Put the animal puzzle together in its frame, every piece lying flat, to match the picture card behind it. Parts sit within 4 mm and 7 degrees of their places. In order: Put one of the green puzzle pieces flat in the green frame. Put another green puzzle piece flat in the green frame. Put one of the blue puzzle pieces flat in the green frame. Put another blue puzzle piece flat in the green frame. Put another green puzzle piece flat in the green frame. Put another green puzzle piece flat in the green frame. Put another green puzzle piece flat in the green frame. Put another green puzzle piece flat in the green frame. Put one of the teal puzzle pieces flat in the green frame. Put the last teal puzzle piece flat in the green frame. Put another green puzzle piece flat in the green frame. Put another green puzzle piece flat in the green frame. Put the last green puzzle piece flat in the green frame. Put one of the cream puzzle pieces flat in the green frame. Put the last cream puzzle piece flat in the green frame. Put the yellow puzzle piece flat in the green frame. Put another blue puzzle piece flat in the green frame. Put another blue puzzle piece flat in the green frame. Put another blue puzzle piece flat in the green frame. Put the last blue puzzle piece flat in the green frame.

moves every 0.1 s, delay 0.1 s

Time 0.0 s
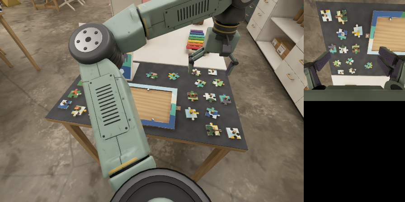C549 R553583353500600500401500516120e471546324

hold
B505503499
B516509497
B528517494
B536522493
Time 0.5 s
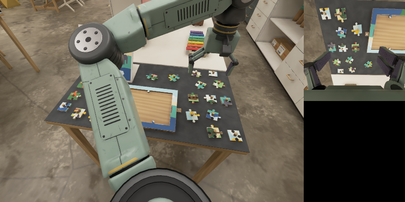C549 R553583353500600500401500516120e471546323

B537523493
B529518494
B515509497
hold
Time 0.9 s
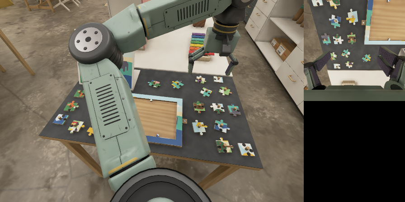C549 R553583353500600500401500516120e471546323

hold
hold
hold
hold
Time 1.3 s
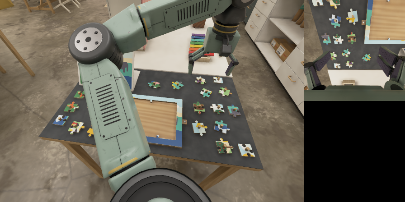C549 R553583353500600500401500516120e471546324

hold
R497501500
R492502500500499500491
R480504500500497500500
R467507499500495500484
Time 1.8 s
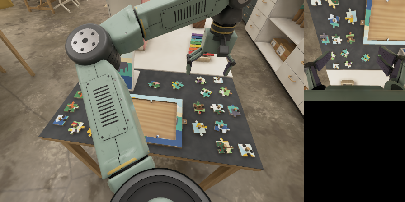C549 R550584353500600500401500514116e469546324

R454510500500493500500
R448512500500492500488
R444513500499491500500
R443513500499491500486e460508469
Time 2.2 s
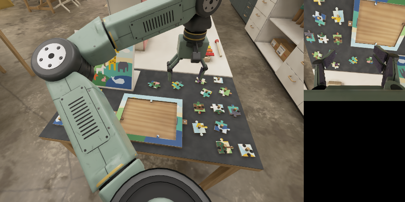C549 R530588353500600501400500503097e453550316

R443513500500491500500e463495461
R442513499500491501487e466496460
R442512499499491501500e470505464
R442513500499491500486
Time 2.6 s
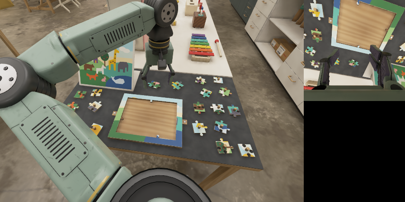C549 R504594353500600500401500490079e436552301

R443513500500491501500
R443513499500491501487e479509466
R443513499500491501500e484496463
R442513500500491501486e487496466
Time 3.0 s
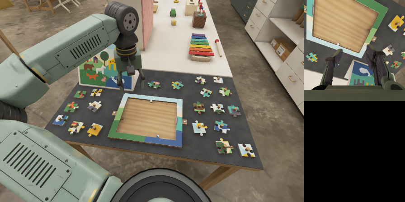C549 R479600353501600500403501476062e425557285

R442512500500492501500e488504471
R443513500500492500486e489509474
R443513500500491500500
R443513500500491501487
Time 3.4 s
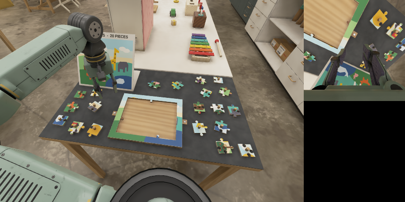C549 R453606353501600500407501463044e419558272

R444513499500491501500
R443513499500491501487
R444514500500491501500
R446515500500492501500
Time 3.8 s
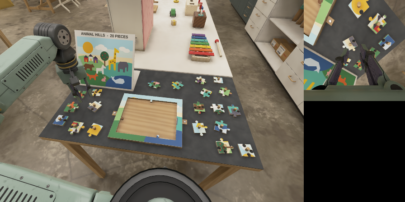C549 R427612353501600500413500451028e417562265

R452515500501493501500
R463515500501494501500
R475512501500496501500
R489506501500498500500
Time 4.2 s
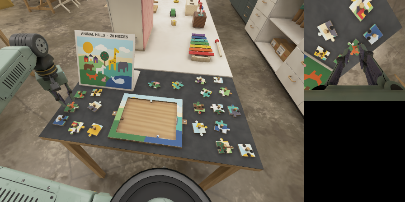C549 R408618353500600500419500442027e416566263

R497502501
hold
hold
hold
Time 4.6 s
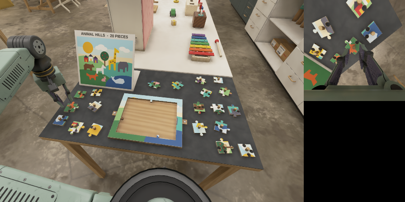C549 R406619353501600500419500441027e416567264

hold
R501506500
R502513500
R502517500
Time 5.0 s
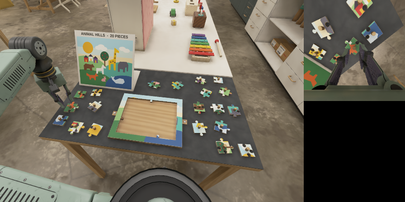C549 R407621353500600500419500441027e415568264

R501516500
R501512500
R501508500500500501473
R500505500
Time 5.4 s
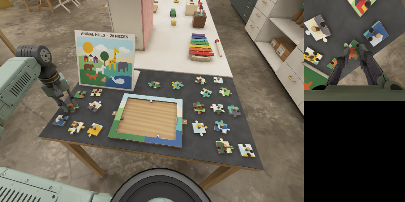C549 R407628353500600500419500441025e415571263

hold
hold
hold
hold
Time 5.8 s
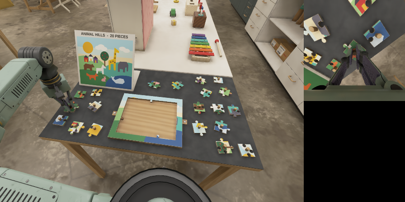C549 R407628353500600500419500441008e415571263

R500499500
R500494500
R501488500
R503483499500499500500
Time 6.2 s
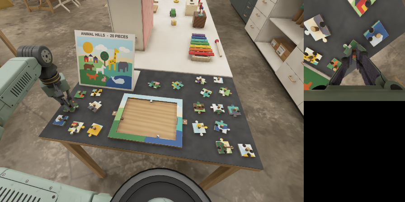C549 R407626353500600500419500441008e415571263

R507481497500496500500
R518482492500490500500
R530485488500483499500
R541490484500477499500
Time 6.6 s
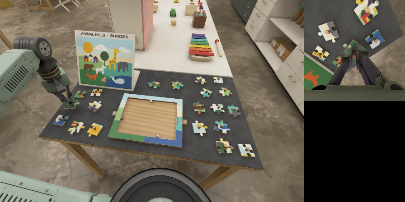C549 R413619351499600501426500432008e415567261

R549495482499473499500
R553498480499471499500
R553500480500471499500
R554501479500470499500
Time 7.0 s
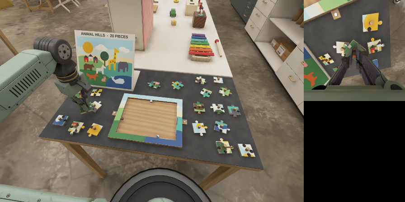C549 R434616343499600500459500409008e415562255

R554500479499470499500
R554500479499469499500
R553500480500470499500
R553501480500471499500
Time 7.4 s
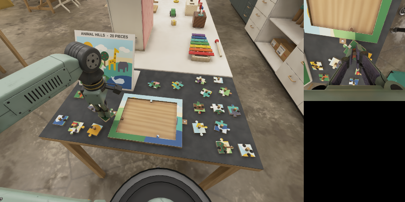C549 R458617333499600500504500400008e416556253

R552503480500471499500
R546505483500474499500e505490514
R537507486500479499500e500505516
R523509491500487498500e498511511
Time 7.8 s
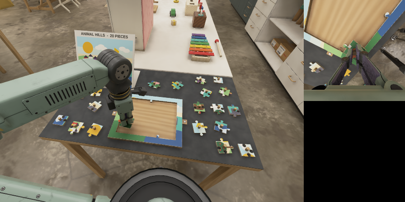C549 R478618325499600500543501410008e419550257

R512511496500494499500e498508507
R505511499
R502510500500499500500
hold
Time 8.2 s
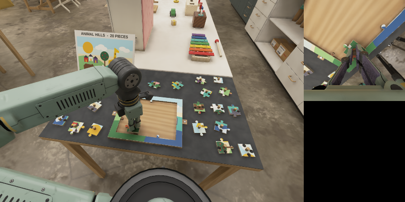C549 R483623323499600500551500414008e418553261

hold
R499500500
hold
hold
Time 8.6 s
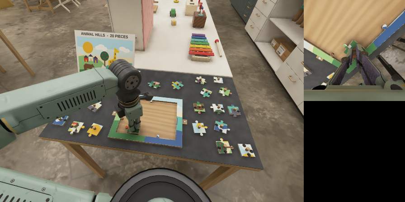C549 R483624323500600500552500414008e418554261

hold
R500501500500502500500
R500502500500504500500
R500504500
R500505500
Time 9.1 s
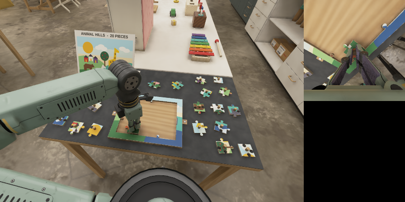C549 R483624323500600500549500413008e418554261

R500506500
R500505500
R500503500
hold
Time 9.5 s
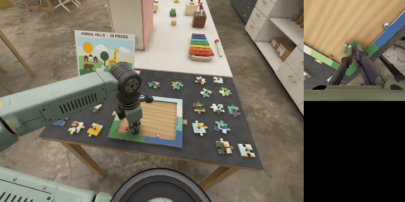C549 R483627323500600500548500413008e418555262

hold
hold
R500500500500500500518
hold
hold
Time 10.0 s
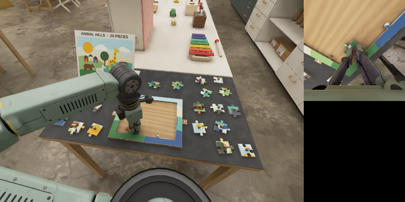C549 R483627323500600500548500413009e418555262

hold
hold
hold
R500497500
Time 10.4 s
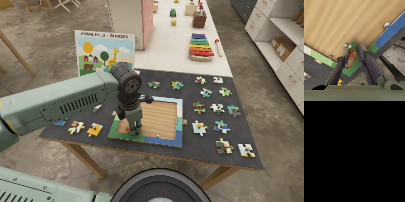C549 R483627323500600500548500413026e418555262

R500491500
R501486501
R502482504
R504482514500498500500
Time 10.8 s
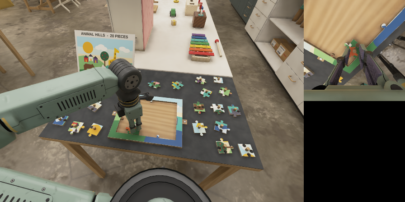C549 R484622324500600500548501412026e418554262

R508485526499496500500
R512490539499495500500
R516496550500494500500
R517500555501493500500
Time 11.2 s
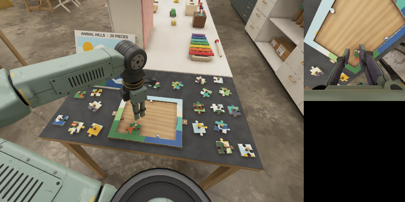C549 R489616340500600499555499416026e424549278

R517500556501493500500
R518500558501493500500
R518501558501492500500
R517501556501492500500
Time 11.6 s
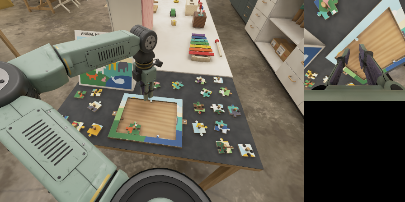C549 R496616362500600499563499422026e433550295

R518502557501493500500
R516504552502494500500
R514506545502494500500
R509507532501495500500
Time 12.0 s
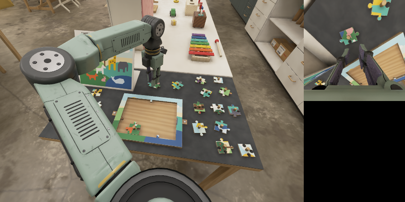C549 R503617386500600499571499429026e447553312

R505506517
R502504508
hold
hold
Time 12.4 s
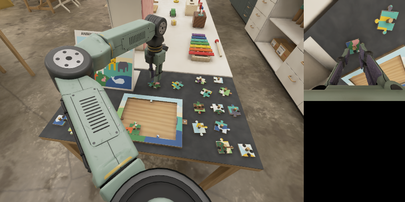C549 R505619393500600499573499432026e454556319

R500500500501500500500
hold
hold
R499506500
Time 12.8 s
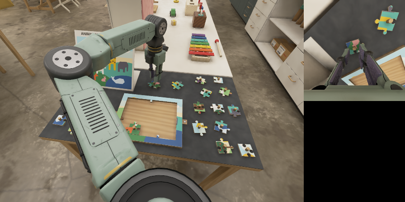C549 R506619393500600500573500431026e454556319

R499513500
R499517500
R499516500
R499512500
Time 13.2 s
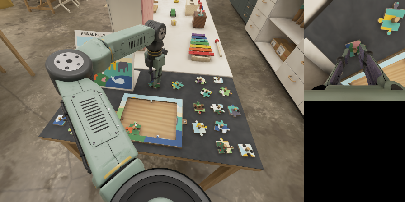C549 R505625393500600500573500431026e453558319

R500508500500500500474
R500504500
hold
hold
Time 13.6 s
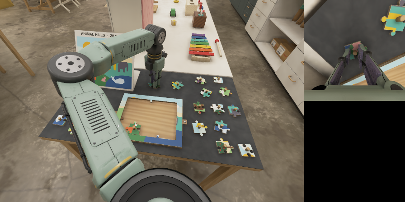C549 R505628393500600500573500431018e453560319

hold
hold
hold
hold
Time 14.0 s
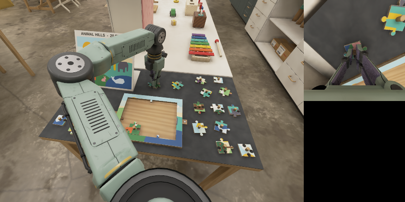C549 R505628393500600500573500431008e453560319

hold
R500495500
R500488499
R500483498500502500500
R500481495500505500500
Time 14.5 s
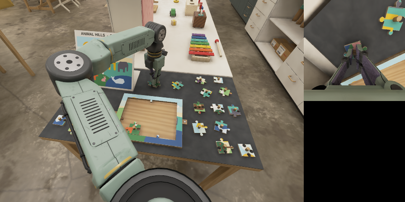C549 R505623392500600500572500431008e453558319

R498482488500513500500
R497485481500522500500
R497490474500531500500
R496495469499536500500
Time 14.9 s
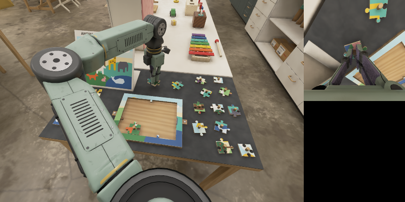C549 R504617384500600501546501411008e447554313

R495498467499538500500
R496500466499539500500
R496501465499539500500
R496501465499539500500
